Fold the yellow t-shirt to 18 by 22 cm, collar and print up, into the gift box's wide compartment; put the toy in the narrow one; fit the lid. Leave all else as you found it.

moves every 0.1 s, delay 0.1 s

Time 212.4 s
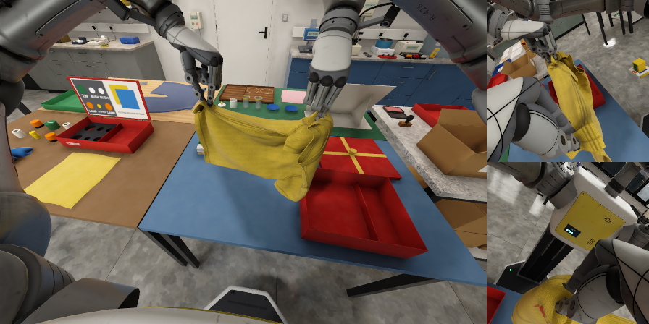C546 R543548330500600500467500406000t517540635i518558636m507549567r489546560e612525306 L478547345498599487401500514000t517459635i518442636m507452568r489454560e385526315 E509546

R485503489500484501500t504532486e484488506 L481504488496500501500t504467485
R485504490500485500500t504532486e484488505 L481505487496500501500t504467485
R486504490500485500500t504532486e483487505 L481505487496500501500t504467485
R487504489500484500500t504532486e484488504 L482505487497500501500t504467485
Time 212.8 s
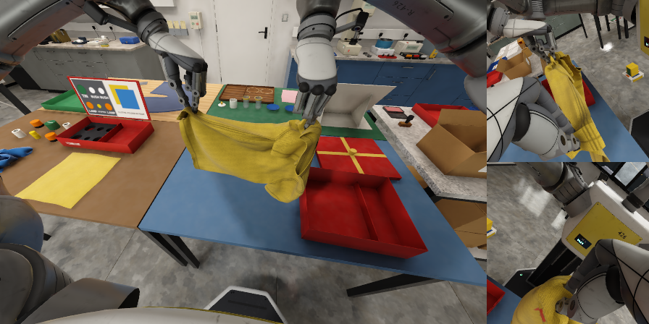C546 R536550326500600500491500400000t517540635i518558636m507549567r489546560e605519308 L469548340497598481401500514000t517459635i518442636m507452568r489454560e378526309 E509546

R489504489500484500500t504532486e484488503 L483505487497500501500t504467485
R490504489500485500500t504532486e485487502 L484505487496500500500t504467485
R491503490500486500500t504532486e486487501 L485505487496500500500t504467485
R493503491500487500500t504532486e488487500 L486505488497500501500t504467485
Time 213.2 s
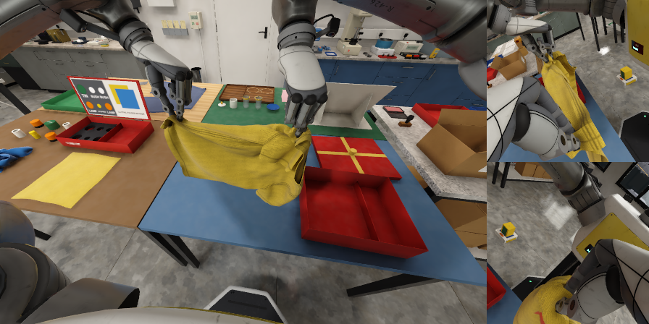C546 R531552322500600500514500401000t517540635i518558636m507549567r489546560e599513309 L461551335497597477401500514000t517459635i518442636m507452568r489454560e372527302 E509546

R495503492500489500500t504532486e490490500 L488504489498500501500t504467485
R496503492500490500500t504532486e491494501 L490504490498501501500t504467485
R497503493500491500500t504532486e492496501 L492504491498501501500t504467485
R498502494501493500500t504532486e494495500 L493502493498500501500t504467485
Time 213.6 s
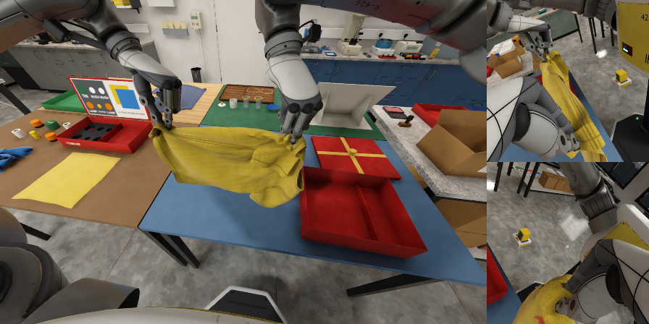C546 R528554318500600499532499405000t517540635i518558636m507549567r489546560e594508309 L455554330496596473401500514000t517458635i518442636m507452568r489454560e368527296 E509546

R499501495501495500500t504532486e495494499 L495502494t504467485
R499500496500496500500t504532486e495495499 L496501495499500500500t504467485
Rt504532486 L498500496t504467485
R501499498t504532486 Lt504467485
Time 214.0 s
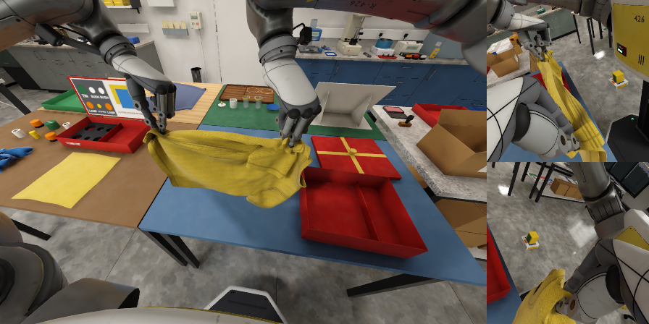C546 R527554317500600500540500408000t517540635i518558636m507549567r489546560e592505308 L452555328496596471401500514000t517458635i518442636m507452568r489454560e366526293 E509546

Rt504532486 Lt504467485
Rt504532486 Lt504467485
Rt504532486 Lt504467485
Rt504532486 Lt504467485
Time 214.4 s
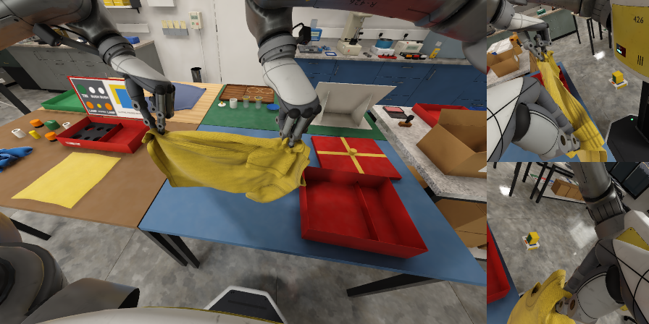C546 R527554317500600500540500408000t517540635i518558636m507549567r489546560e592505308 L452555327496596471401500514000t517458635i518442636m507452568r489454560e366526293 E509546

Rt504532486 Lt504467485
Rt504532486 Lt504467485
Rt504532486 Lt504467485
Rt504532486 Lt504467485
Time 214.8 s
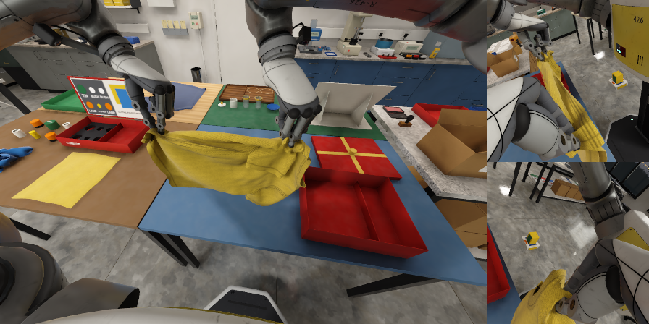C546 R527554317500600500540500408000t517540635i518558636m507549567r489546560e592505308 L452555327496596471401500514000t517458635i518442636m507452568r489454560e366526293 E509546

Rt504532486 Lt504467485
Rt504532486 Lt504467485
R502500498t504532486 L502498498t504467485
Rt504532486 Lt504467485
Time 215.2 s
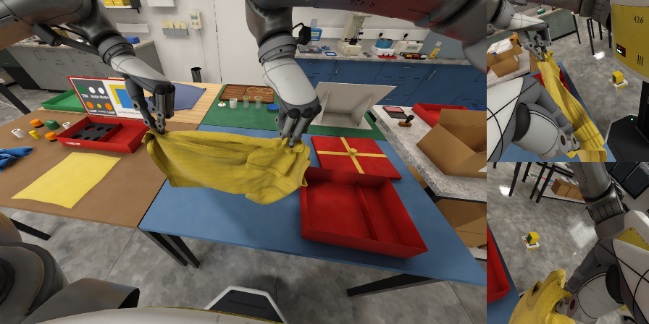C546 R527554317500600500540500408000t517540635i518558636m507549567r489546560e592505308 L452555327496596471401500514000t517458635i518442636m507452568r489454560e366526293 E509546

Rt504532486 L502499499t504467485
Rt504532486 Lt504467485
Rt504532486 Lt504467485
Rt504532486 Lt504467485
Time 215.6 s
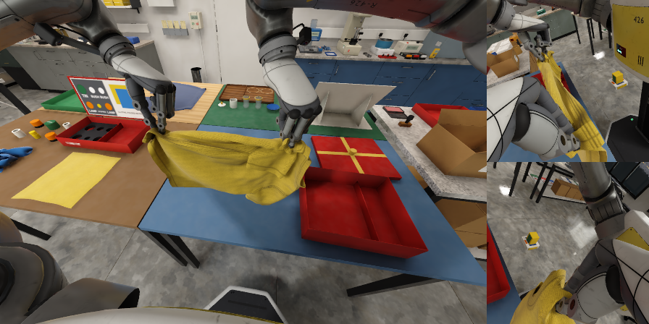C546 R527555317500600500540500408000t517540635i518558636m507549567r489546560e592505308 L452555328496596471401500514000t517458635i518442636m507452568r489454560e367526293 E509546

Rt504532486 Lt504467485
Rt504532486 Lt504467485
Rt504532486 Lt504467485
Rt504532486 Lt504467485
Rt504532486 Lt504467485
Rt504532486 Lt504467485
R501501498t504532486 L501500497t504467485
R501504496t504532486 L501504496t504467485
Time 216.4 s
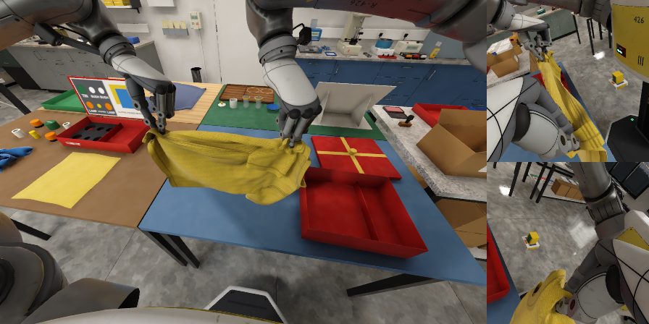C546 R527555317500600500540500408000t517540635i518558636m507549567r489546560e592505308 L452555327496596471401500514000t517458635i518442636m507452568r489454560e367526293 E509546

R501507494t504532486 L500507494t504467485
R501510493t504532486 L500510493t504467485
R501512493t504532486 L500512493t504467485
R500514494t504532486 L500514493t504467485
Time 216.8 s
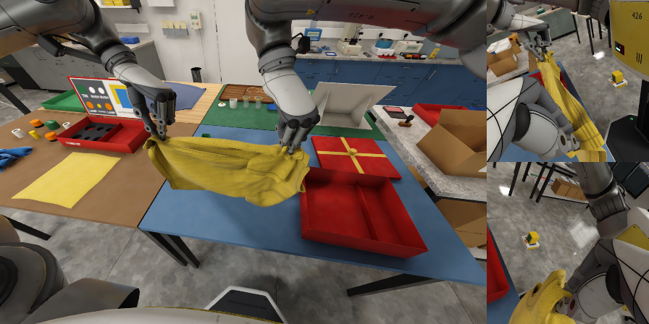C546 R527559314500600500540500408000t517540635i518558636m507549567r489546560e593507309 L452560325496596471401500514000t517458635i518442636m507452568r489454560e365527291 E509546

R501517494500499501500t504532486e500508504 L501516494t504467485
R501519494t504532486 L501519494t504467485
R501521495501500500500t504532486 L501521495t504467485
R501523496501500500500t504532486 L500523497501500500500t504467485
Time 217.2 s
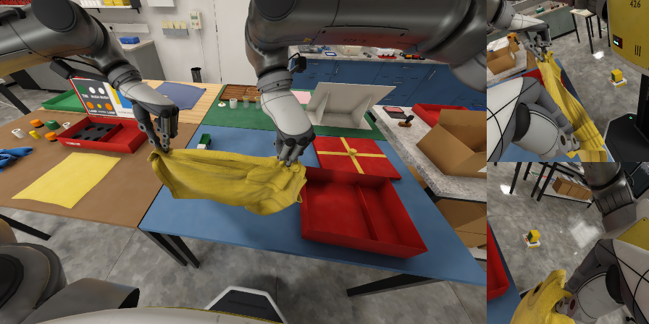C546 R527567313500600500541500409000t517541635i518558636m507549567r489546560e594510310 L452567323496595471401500514000t517458635i518442636m507452568r489454560e364529290 E509546

R502524500502499501500t504532486 L501524500502500500500t504467485
R502526504503500502500t504532486e503515504 L502525503503500500500t504467485
R503527507503500502500t504532486e503515504 L502526507504500500500t504467485e501507504
R503526510503500502500t504532486 L502526511504500499500t504467485
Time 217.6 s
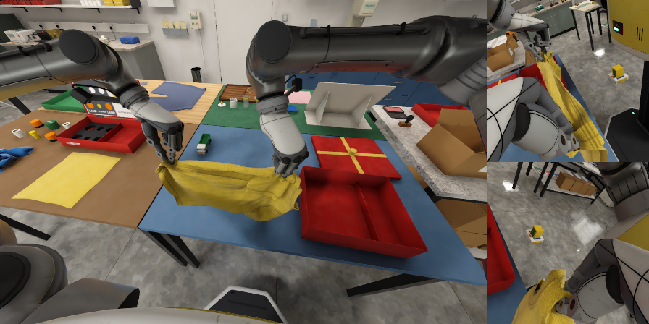C546 R527580315498600503541504409000t517540635i518558636m507549567r489546560e595518313 L452580325496597474401500514000t517458635i518442636m507452568r489454560e363532290 E509546

R504526513504500501500t504532486 L503526513504500499500t504467485
R504526514504500501500t504532485 L503526514504500500500t504467485
R503524515504500502500t504532485 L503524515504500500500t504467485
R504522515504500502500t504532486e501514503 L503522515504500500500t504467485
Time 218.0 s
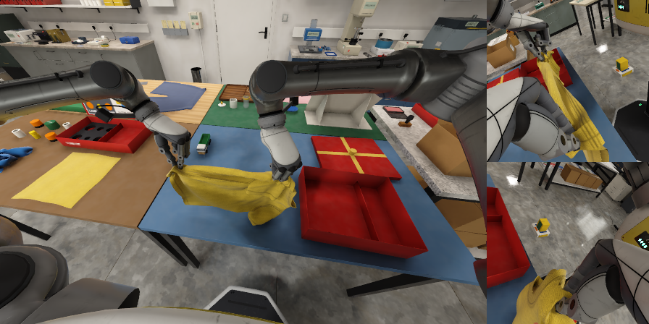C546 R528590321497600507541508409000t517540635i518558636m507549567r489546560e596524314 L453591331497598478401500514000t517458635i518442636m507452568r489454560e364537292 E509546

R504522515504501502500t504532486 L504521515504500500500t504467485
R504520516505501502500t504532486 L503520516504500499500t504467485
R505520518505501501500t504532485 L504520518503500499500t504467485
R504519520505501502500t504532485 L504519520503500500500t504467485
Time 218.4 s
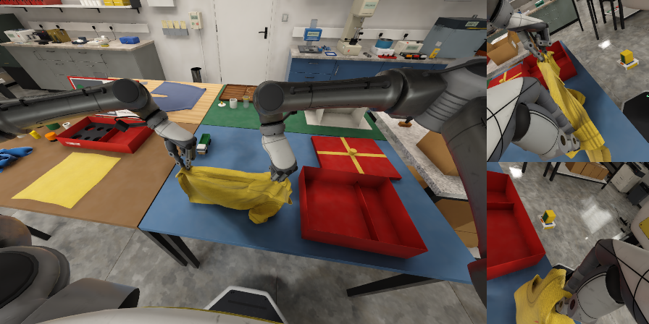C546 R529600329494599513539514409000t517540635i518558636m507549567r489546560e597531315 L454600339498598483401500514000t517458635i518442636m507452568r489454560e366543297 E509546

R504519521505501502500t504532485 L504519521504500500500t504467485
R505519521505501502500t504532485 L504518521504500500500t504467485
R505519520505502502500t504532486e499511502 L504518520504500500500t504467485e510513514
R504518520505502501500t504532486 L504518520503499500500t504467485e509511512
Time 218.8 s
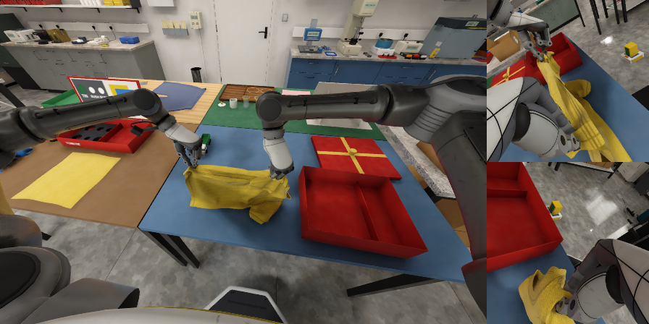C546 R530610338492598519537521409000t517540635i518558636m507549567r489546560e598538316 L455609349498599487401500514000t517458635i518442636m507452568r489454560e369549302 E509546

R504518520505501501500t504532485 L504518520504499500500t504467485
R504519520505501502500t504532485 L504519520504500500500t504467485
R505520519506502502500t504532485i506467483 L504520520504500500500t504467485
R505520519506502502500t504532485 L504519519504500500500t504467485
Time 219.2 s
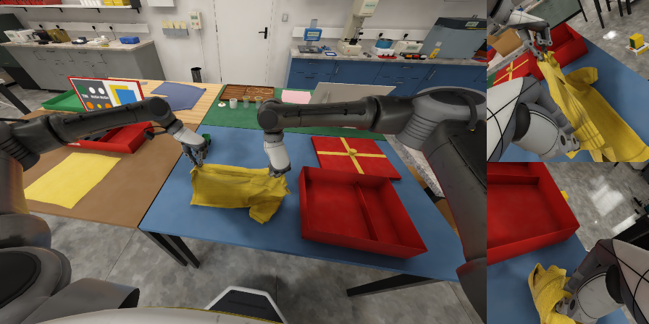C546 R532619348490596525534527410000t517540635i518558636m507549567r489546560e597543316 L457619359499600491401500514000t517459635i518442636m507452568r489454560e373555307 E509546

R504519519506501502500t504532485 L504519518504500499500t504467485
R504519518506501502500t504532485 L503519519504500499500t504467485
R504519519507502502500t504532485 L503519519503500500500t504467485
R505519519507502502500t504532485 L504519520503500500500t504467485
